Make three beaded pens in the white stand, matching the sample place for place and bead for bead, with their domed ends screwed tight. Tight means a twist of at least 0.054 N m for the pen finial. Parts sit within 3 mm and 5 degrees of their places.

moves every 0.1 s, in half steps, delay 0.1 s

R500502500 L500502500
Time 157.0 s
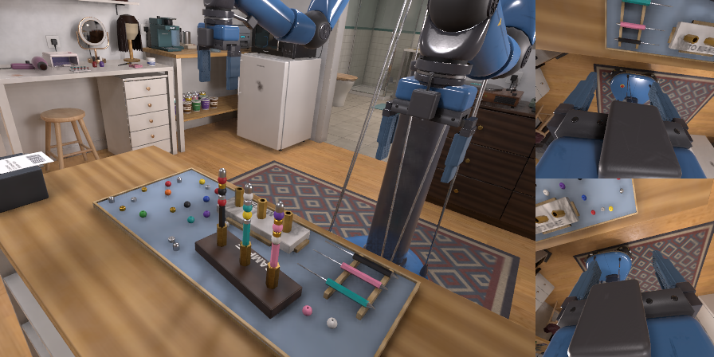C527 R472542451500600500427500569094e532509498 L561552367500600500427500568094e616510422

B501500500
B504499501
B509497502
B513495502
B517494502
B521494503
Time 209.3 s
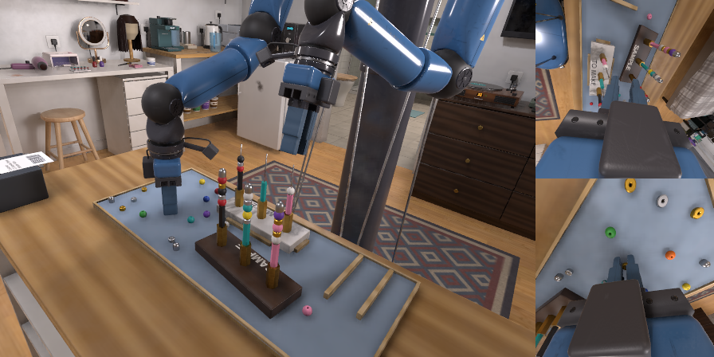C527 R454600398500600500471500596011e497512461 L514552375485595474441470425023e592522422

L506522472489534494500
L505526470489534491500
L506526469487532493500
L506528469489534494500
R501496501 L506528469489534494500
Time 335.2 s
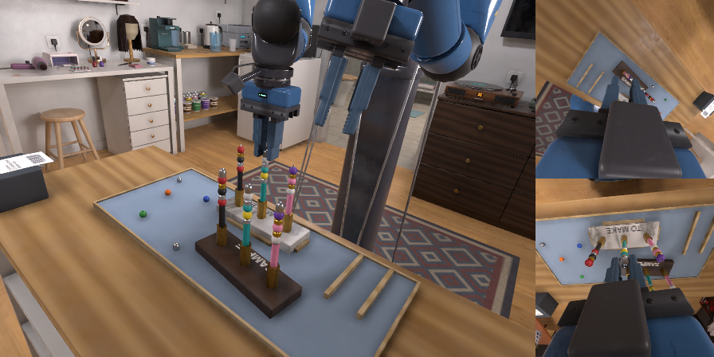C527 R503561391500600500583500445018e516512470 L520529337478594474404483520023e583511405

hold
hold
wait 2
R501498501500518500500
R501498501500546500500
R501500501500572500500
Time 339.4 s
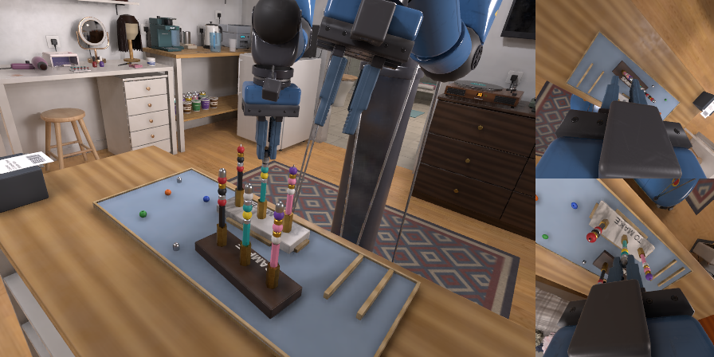C527 R503561391500600500597500523012e516512470 L520529337478594474404483520023e583511405

R500500503500462500500
hold
R501500501500498500500
hold
R501498501500502500500
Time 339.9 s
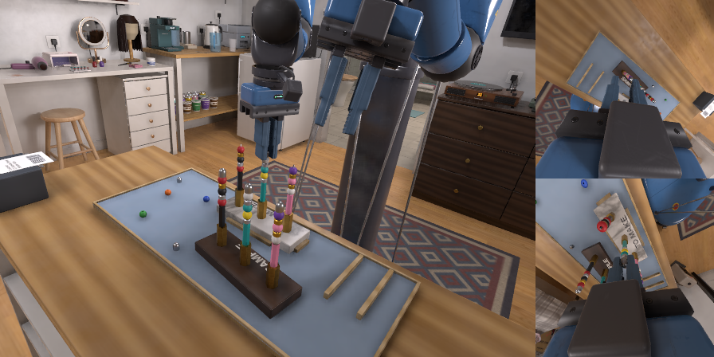C527 R503561391500600500586500551011e516512470 L520529337478594474404483520023e583511405

R501498501500518500500
R501498501500532500500
R501500501500538500500
R501500501499536501500
R500500503499522501500
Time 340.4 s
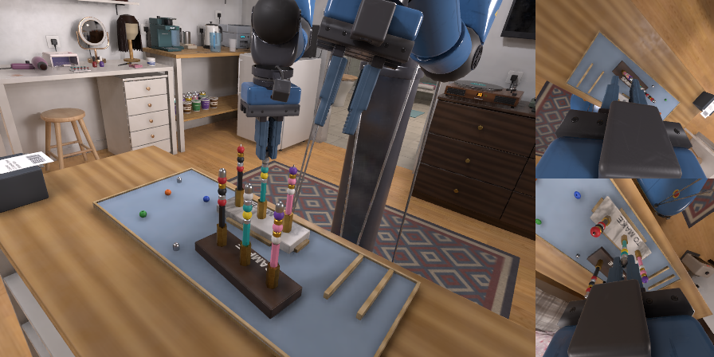C527 R503561391500600500595500530012e516512470 L520529337478594474404483520023e583511405

hold
hold
R501500501500512500500
R501500501500526500500
R501500501500530500500
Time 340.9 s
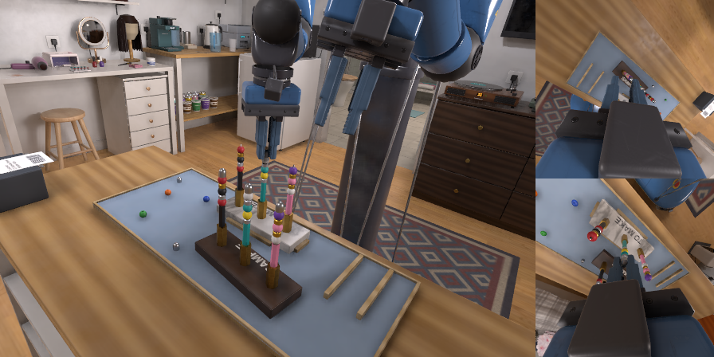C527 R503561391500600500598500517011e516512470 L520529337478594474404483520023e583511405

R501500501500526500500
R501500501500516500500
hold
hold
hold
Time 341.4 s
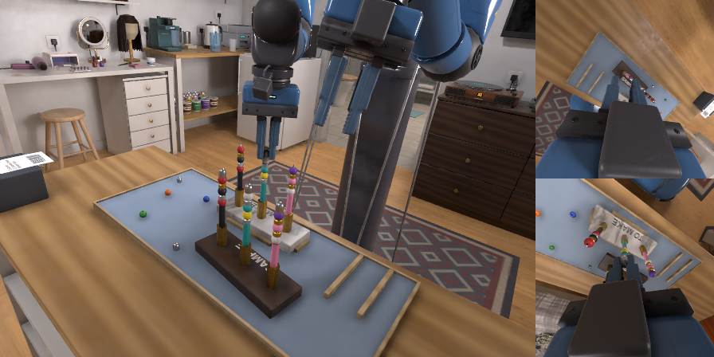C527 R503561391500600500600500502011e516512470 L520529337478594474404483520023e583511405

R500498503500500500507
hold
hold
hold
R503500503
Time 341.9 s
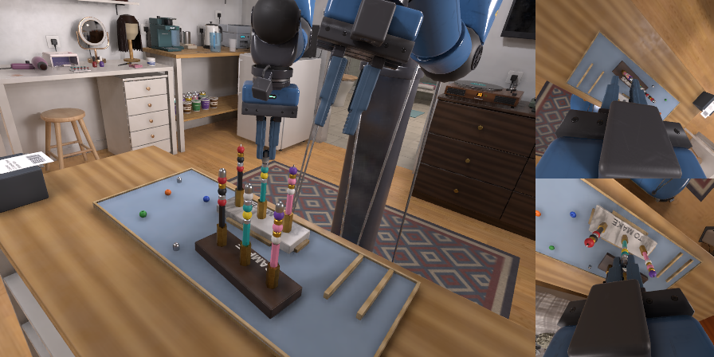C527 R503561391500600500600500502018e516512470 L520529337478594474404483520023e583511405

R503500503
R501500501500496500500
R501500501500476500500
R501500501500452500500
R501500501500436500500
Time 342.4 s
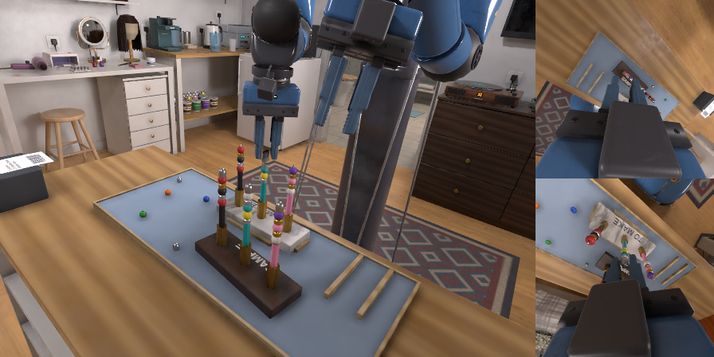C527 R503561391500600500599500515018e516512470 L520529337478594474404483520023e583511405

R501500501500426500500
R501498501500422500500
R501498501500424500500
R501500501500434500500
R501500501500448500500
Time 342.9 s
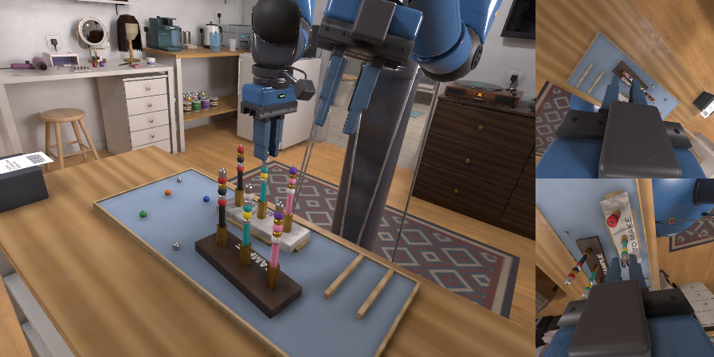C527 R503561391500600500567500575018e516512470 L520529337478594474404483520023e583511405

R501500501500472500500
hold
hold
R501500504500500500490
hold
R501500501
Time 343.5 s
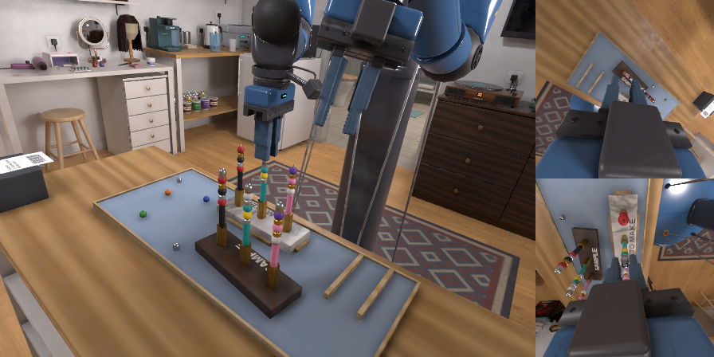C527 R503561391500600500552500586018e516512470 L520529337478594474404483520023e583511405

hold
hold
hold
R501498501497506500497
R501498501497526500497
R500500503500546500504
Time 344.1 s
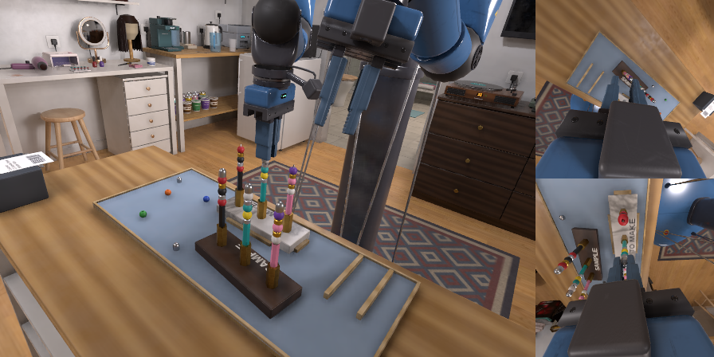C527 R503561391500600500553500585011e516512470 L520529337478594474404483520023e583511405

R501500501500562500500
R501500501500574500500
R501500501500578500500
R501500501500574500500
R501500501500566500500
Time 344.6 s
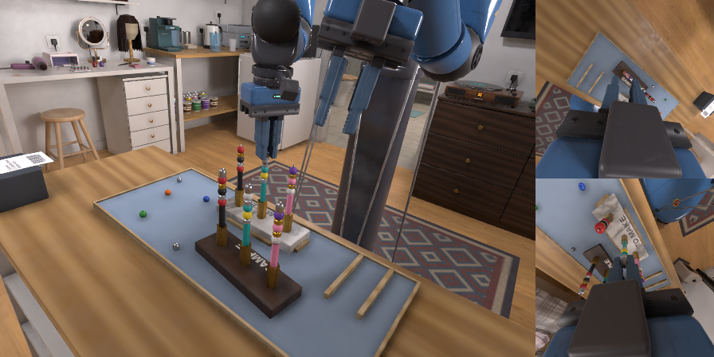C527 R503561391500600500592500539011e516512470 L520529337478594474404483520023e583511405

R501500501500554500500
R501500501500530500500
hold
hold
R501500501500500500510
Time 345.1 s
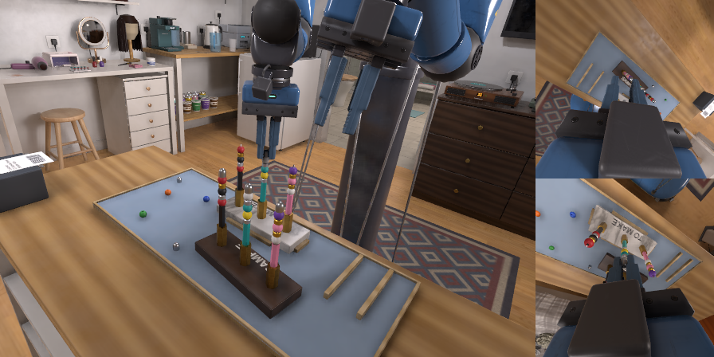C527 R503561391500600500600500501011e516512470 L520529337478594474404483520023e583511405

R501500501500500500507
hold
hold
R501500501499494501500
R500500503499468501500
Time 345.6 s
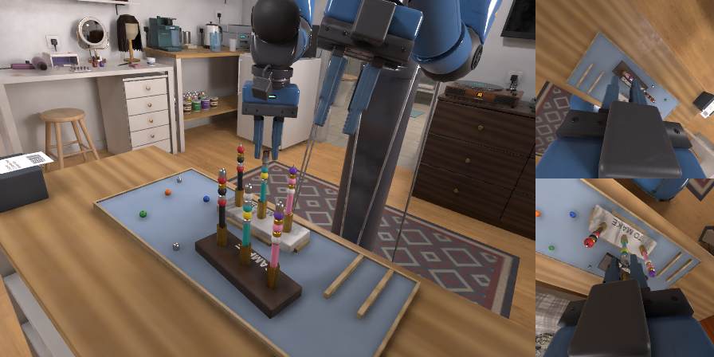C527 R503561391500600500600500501018e516512470 L520529337478594474404483520023e583511405

R501500504500444500500
R503498503500436500500
R501500501500442500500
R501500501500466500500
hold
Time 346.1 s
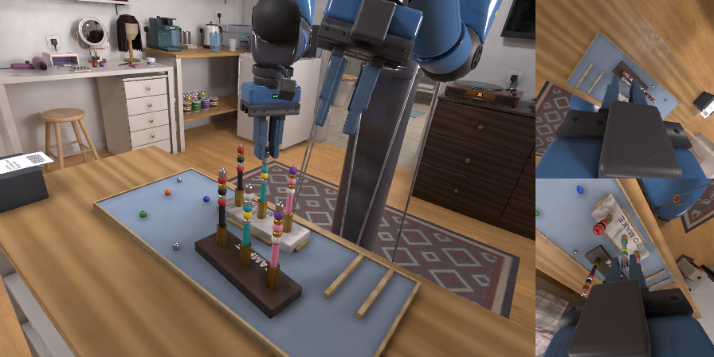C527 R503561391500600500589500545018e516512471 L520529337478594474404483520023e583511405

hold
R501500501500500500491
hold
hold
hold
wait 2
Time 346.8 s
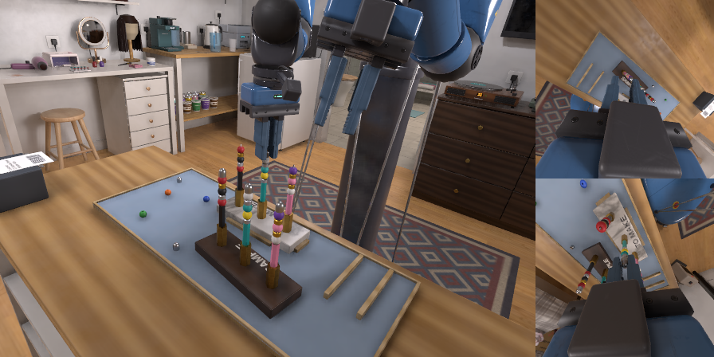C527 R503561391500600500587500550011e516512470 L520529337478594474404483520023e583511405

hold
R500500503500494500497
R500500503500484500500
R501500501500484500500
R501500501500492500500
hold
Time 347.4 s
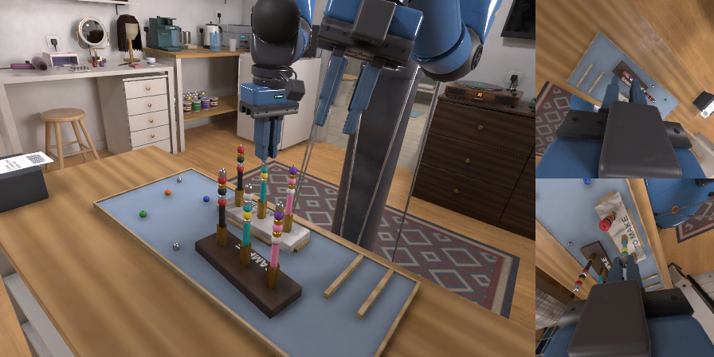C527 R503561391500600500582500557011e516512470 L520529337478594474404483520023e583511405

hold
R501500501500500500508
hold
hold
hold
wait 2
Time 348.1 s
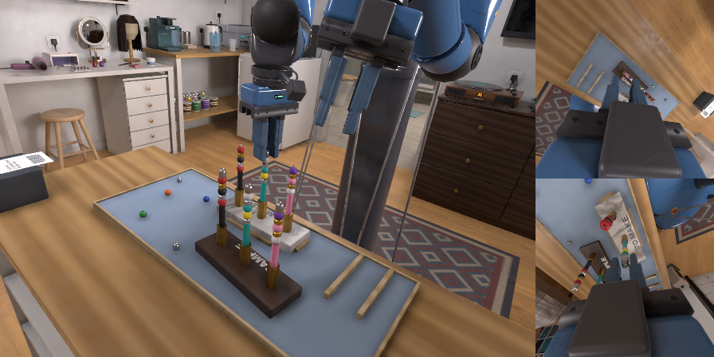C527 R503561391500600500582500558019e516512470 L520529337478594474404483520023e583511405

R503496503
R503486503499498501500
R499478504500496503500
R496476507503486503500
R493478513503476503500
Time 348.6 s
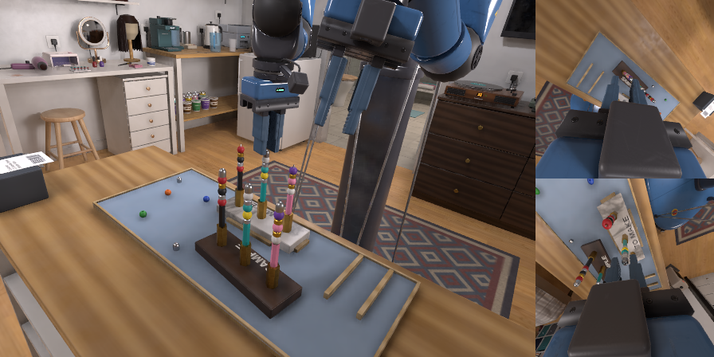C527 R503558391499600500580501560019e516512470 L520529337478594474404483520023e583511405

R488484514501470504500
R488492517504466504500
R488494517506464506500
R487494518504464507500
R487494518503464506500
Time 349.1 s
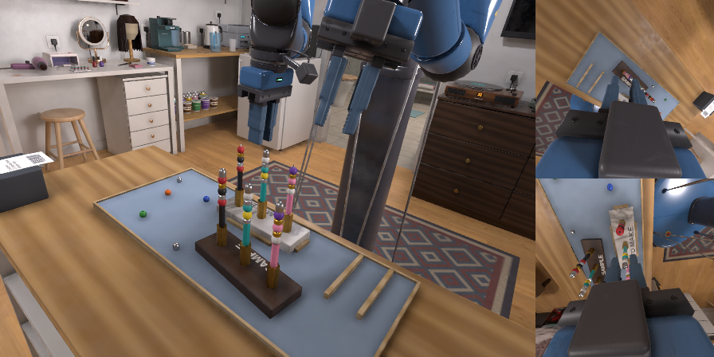C527 R499555395494600503558501582019e516512472 L520529337478594474404483520023e583511405

R488494517503466506500
R488494517503466506500
R488494517504464504500
R487494518506464506500
R487494518504464507500 L500500503500498500496
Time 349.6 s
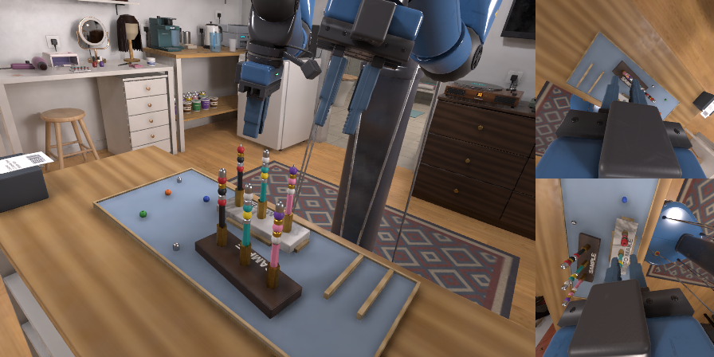C527 R496553400489599503527500596019e517513475 L520529337478594474404483520023e583511405

R487494518503466506500 L491504508501494499500
R487496518504466504500 L479508515503488500500
R487494515504464504500 L460514525506478500500
R487494515503464506500 L446522530510472499500
R487494518503464506500 L441524534513468499500
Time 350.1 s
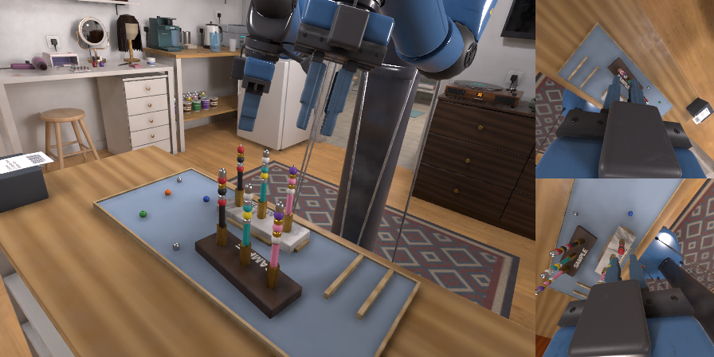C527 R492551404483599501492497600019e517514479 L514532341482595475402483507019e580510406

R487496518503464506500 L440524536510466499500
R488494517504466507500 L439524537510466499500
R488494517504466507500 L440524536511466500500
R488494517504464504500 L440524536511466500500
R487494518504464504500 L440524536511466500500
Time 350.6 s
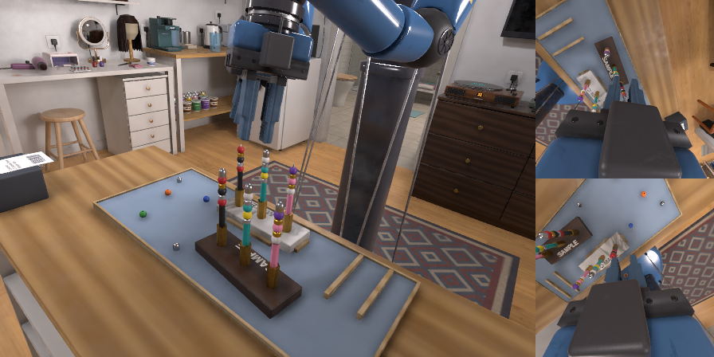C527 R488550408478597498459493591019e518515485 L496539350491598481405486473019e568506404

R487494515503466506500 L440522536511466500500
R488496517503466506500 L440522536511468500500
R487496518504464507500 L440524536511468500500
R487494518504464507500 L440524536511466500500
R488494517504464504500 L440522536511466500500
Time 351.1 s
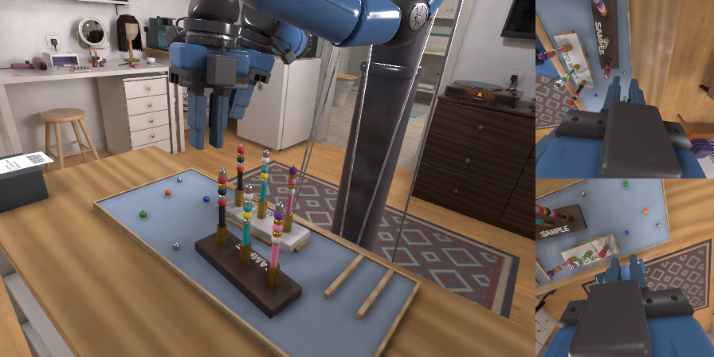C527 R484548412474596493431487572019e519516491 L479546360497599490419491443019e554498403

R488492517504464504500 L441522534511466500500
R488494517503466506500 L449526530510470499500
R488494517503466506500 L461526523508474500500
R488496517503464506500 L480522514507480502500
R488494517503464506500 L497516506504488501500
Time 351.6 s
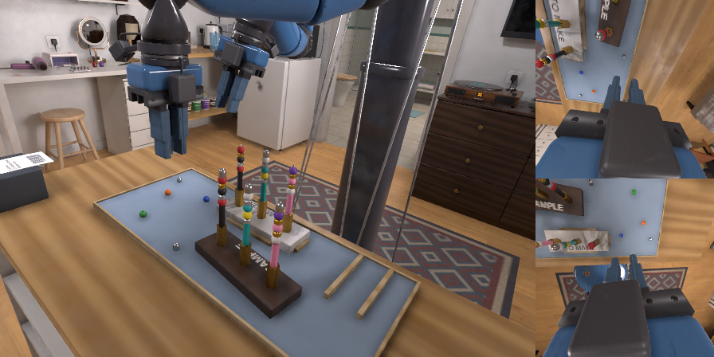C527 R480547417473595487412481544019e521516497 L465553368500600499438499421019e540484400

R490494515504466507500 L503508503
R488494517504466507500
R488494517503464506500 L504498501500500500500
R487494518504464504500
R488494517504464504500
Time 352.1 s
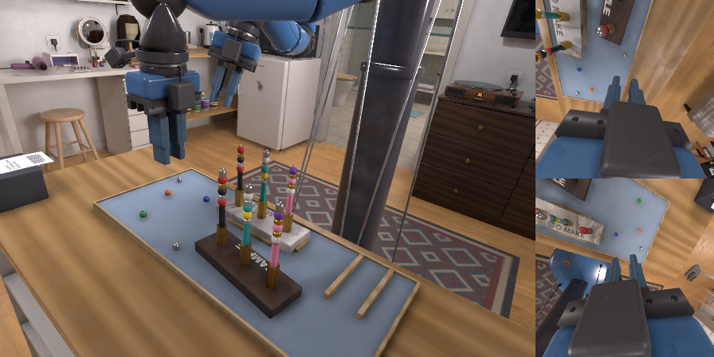C527 R477545421474595481404475511019e523516502 L465555368500600500442500419019e538482400

R488494517503464506500
R488494517504466507500
R488494517504466507500
R488494517503466506500
R490496515501470504500
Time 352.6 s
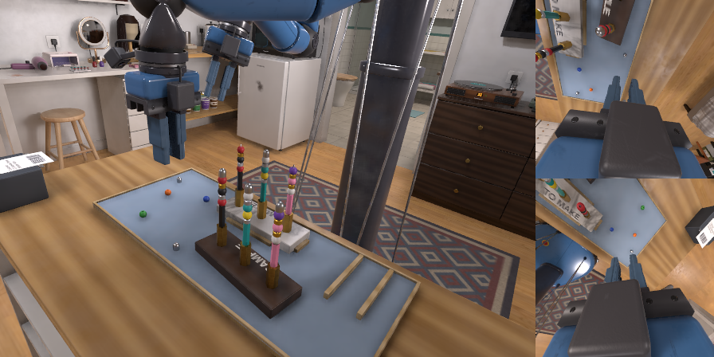C527 R473543425476594476407470477019e525515505 L465555368500600500441500419019e538482400

R493498510503478503500 L503498503
R496498507503486503500
hold
hold
hold
hold
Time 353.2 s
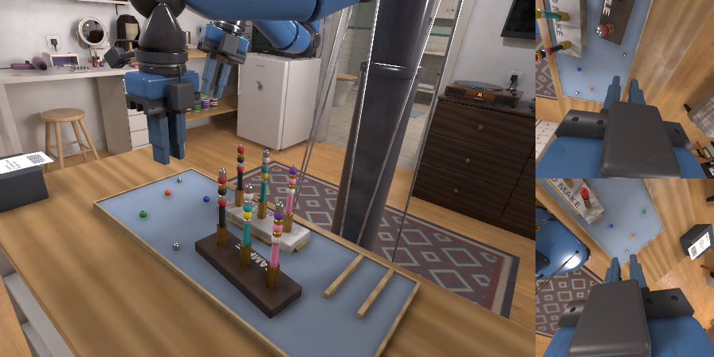C527 R471543427478594474412469463019e527515506 L464555368500600500441500419019e538482400

hold
L506496503
hold
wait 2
R501502501 L504502504
R501512501e496514493 L504512504e493504496
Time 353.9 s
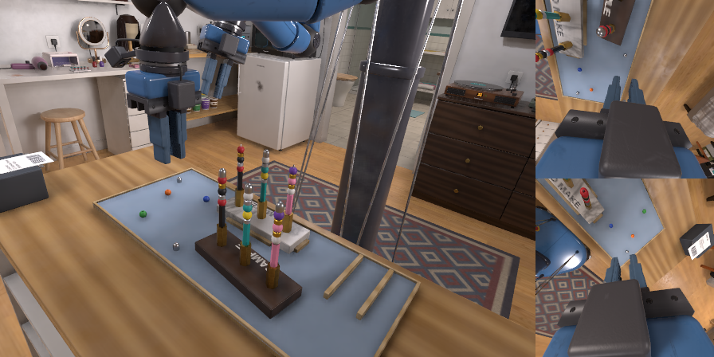C527 R471543427478594474412469463019e527515506 L465555368500600500441500419019e538482400

R503526503e496528493 L503524503e494518494
R503538503e496540493 L504536501e494528494
R501546501e497542494 L503544500e492528494
R500552500e497542494 L504550501e490528493
R500546500e496542493 L503544503e492528494
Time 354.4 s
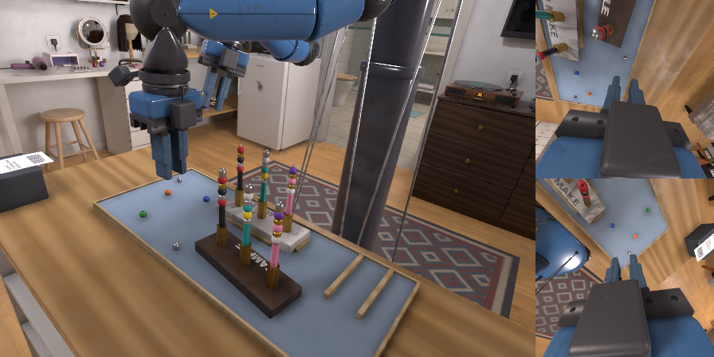C527 R471551427478594474412469463019e527523506 L465563368500600500441500419019e538490400

R501542501e496542493 L503542503e493530496
R503540503e496542493 L503540503e493530496
R503540503e496542493 L503538503e493530496
R501540501e496542493 L503538503e494532494
R501540501e496542493 L504538501e494532494
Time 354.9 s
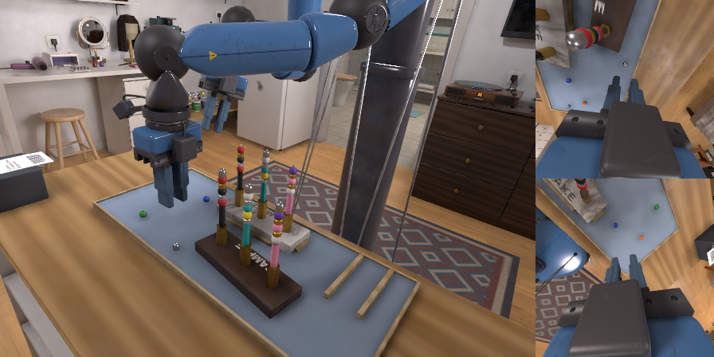C527 R471564427478594474412469463019e527534507 L465576368500600500441500419019e538501400

R501540501e494542491 L504538501e496532496
R501540501e496542493 L504538501e494532494
R501542501e496542493 L503540503e493532496
R501542501e496542493 L503540503e493532496
R501540501e496542493 L503538503e493532496
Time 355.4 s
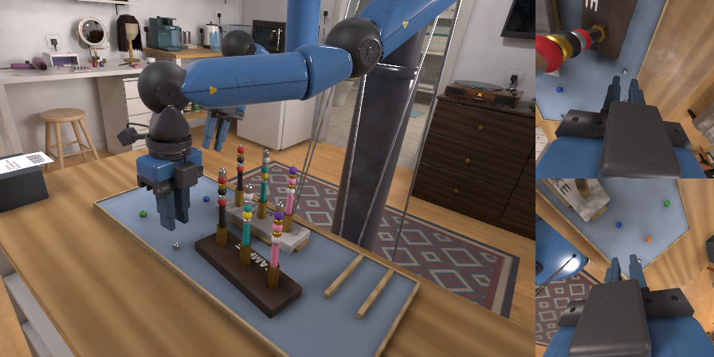C527 R471575427478594474412469463019e527546506 L465587368500600500441500419019e538512400

R501532501e493542490 L504532501e496534496
R501520501e493536490 L504520501e497530497
R501508501
R501502501
hold
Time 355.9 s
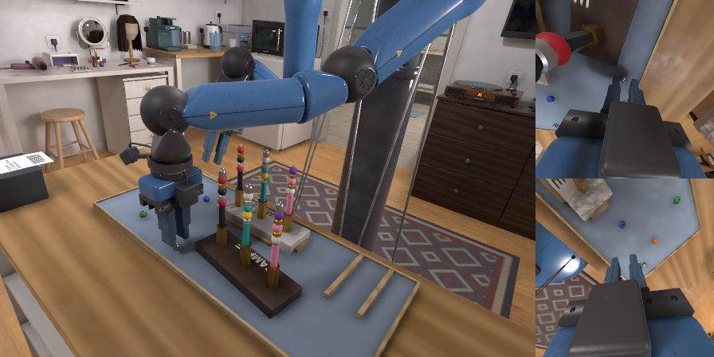C527 R471582427478594474412469463019e527555506 L465595368500600500441500419019e538522400

hold
hold
L503506503
L503512503
L503516503
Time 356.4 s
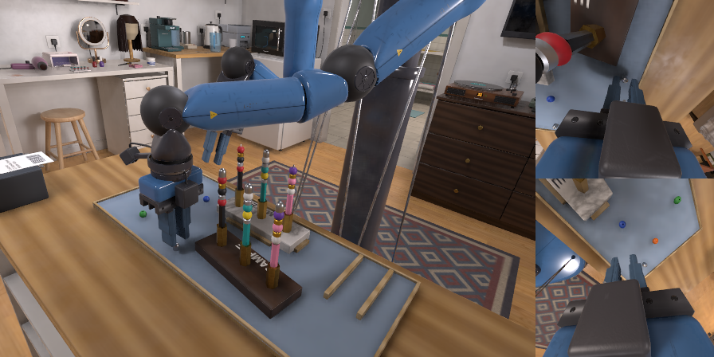C527 R471582427478594474412469463019e527555506 L465595368500600500441500419019e538522400

L503518503
L503516500
L503510500
hold
hold
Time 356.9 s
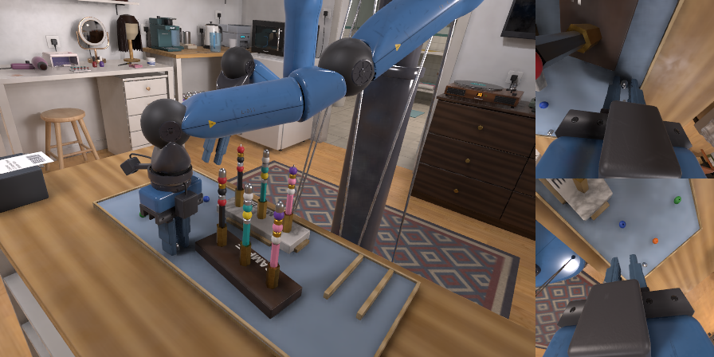C527 R471583427478594474412469463019e527555506 L465600368500600500441500419019e536519399

L504498504500500500490
hold
hold
hold
hold
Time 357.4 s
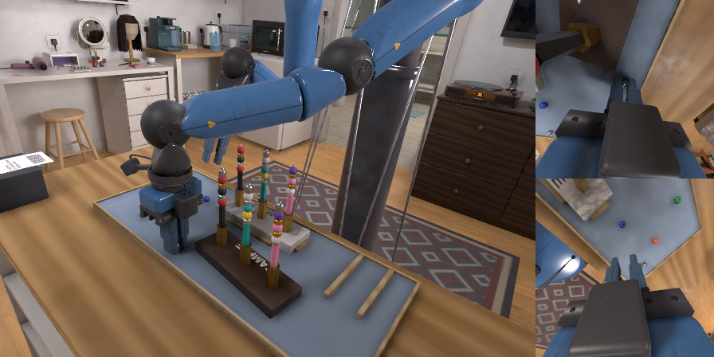C527 R471583427478594474412469463019e527555506 L465600368500600500441500419011e536519399

hold
L504498501499500501497
hold
L506498503500500500500
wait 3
R501494501e496494493 L503492503e493482496
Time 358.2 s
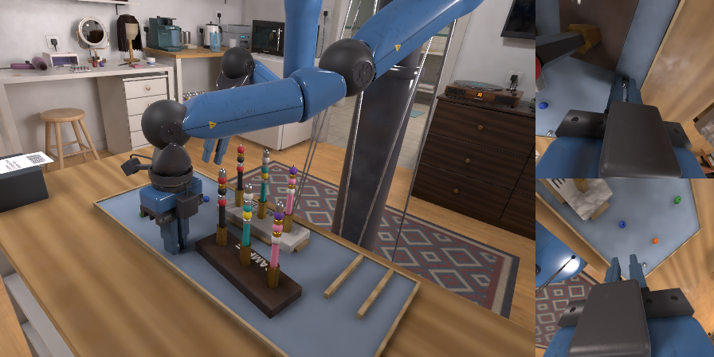C527 R471583427478594474412469463019e527555506 L465600368500600500441500419011e537519399

R501482501e496482493 L503480503e493470496
R501468501e496470493 L504466501e493458496
R501458501e496462493 L506456503e496454496
R501450501e494460491 L506448503e499456496
R501452501e494460491 L506450503e497454497
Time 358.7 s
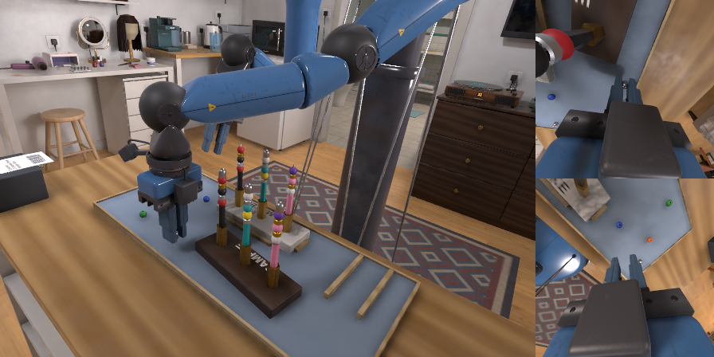C527 R471574427478594474412469463019e527549506 L465592368500600500441500419011e537514399

R501454501e494460491 L506454503e496452496
R501458501e496460493 L503456503e493450496
R501464501e497462494 L503460503e492448494
R501464501e497462494 L503460503e492448494
R501460501e496462493 L504458501e493450496
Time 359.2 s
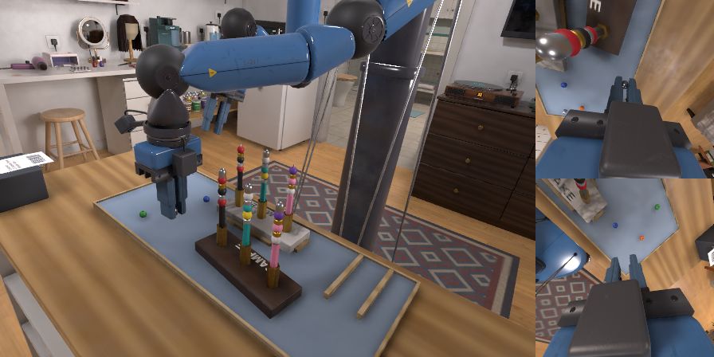C527 R471562427478594474412469463019e526538505 L465580368500600500441500419011e537503399

R501460501e496462493 L504458501e494450494
R501462501e496462493 L506460503e493450496
R501462501e497460494 L504460504e492448494
R503460503e497460494 L503458503e492448494
R503460503e496462493 L504458501e492448494
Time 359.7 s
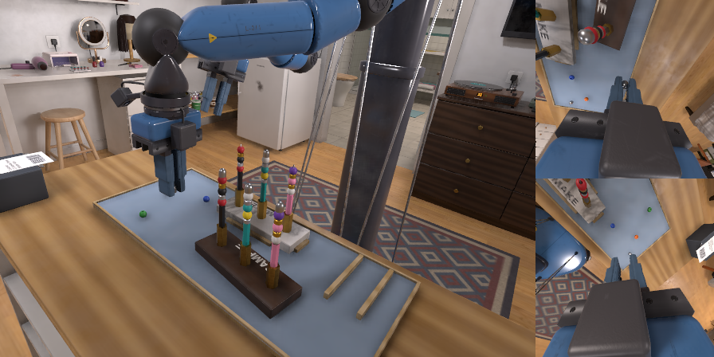C527 R471551427478594474412469463019e526526505 L465569368500600500441500419011e537492399

R501462501e496462493 L504460501e492448494
R501468501e497462494 L506466503e490446493
R501478501e497464497 L504474504e487444493
R501490501 Le490462493
hold
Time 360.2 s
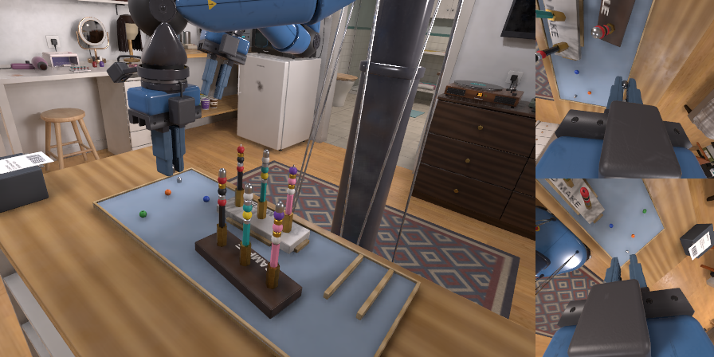C527 R471543427478594474412469463019e527516506 L465560368500600500441500419011e537480399

L504498501
hold
hold
R497510503501500499500 L507486504500498500500
R491524506503500497500 L510474504500496500500
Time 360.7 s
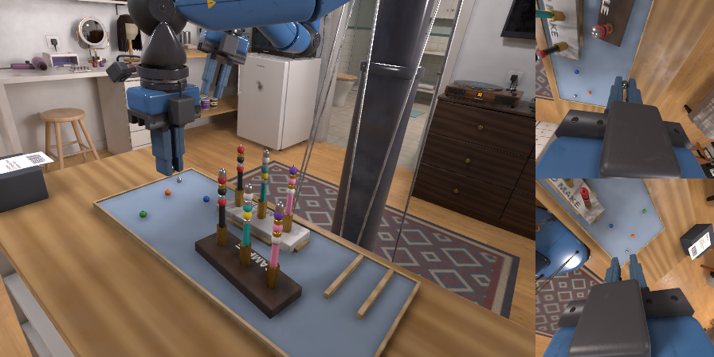C527 R471543427478594474412469463019e527515506 L465560368500600500442500419011e536479399

R480546508506500494500 L524470507500494500500
R470568509510500490500 L542472512500492500500
R466584511513500490500 L568484518500490500500
R463590511513500490500 L587494524500490500500
R463592514514500489500 L597500528500488500500
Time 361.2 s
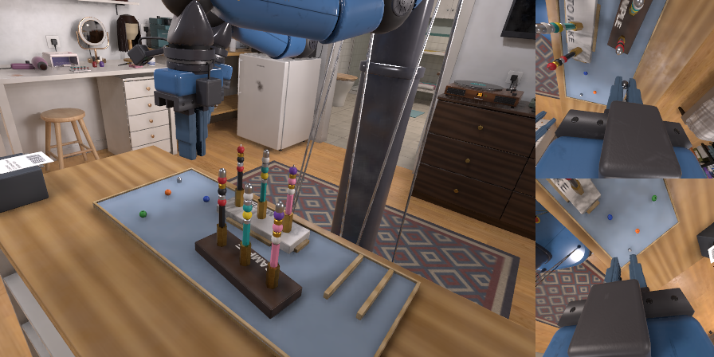C527 R464561429485597482410479461019e525515502 L476554370499600500448499415011e548493403

R462592515514500489500 L600500528501488499500
R460590513514500489500 L601502527501488499500
R462588512513500490500 L599502527500488497500
R469576511511500492500 L592502526500488497500
R477562508510500493500 L583502523500490500500
